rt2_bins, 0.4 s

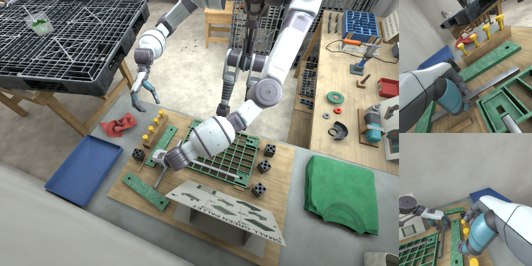R 543 -370 992, 34 62 -71, 88 -47 0, 62, tips 21 17 153, 30 99 155, 6 100 154. L 756 -207 809, 0 0 -100, 4 100 0, 12, tips 22 -39 153, 30 -71 155, 6 -72 154. Base. Camera 1027 136 1726, -48 -23 -85, -37 93 -5

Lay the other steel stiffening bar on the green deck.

0 128 128 128 128 128 128 122 128 128 128 128 128 128 128 128 128 128 128 131 128 128 128 255 129 119 125 128 133 126 128 130 127 128 128 128
